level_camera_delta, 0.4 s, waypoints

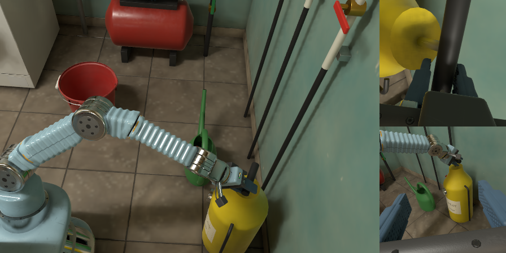R -184 778 183, 70 19 69, 71 -1 -71, 94. L 257 980 511, 74 67 -1, 64 -71 -27, 34. Camera 1509, 6 79 61, 100 -7 0

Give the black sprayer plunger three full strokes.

R500500500500500500500 L500500500500500500466
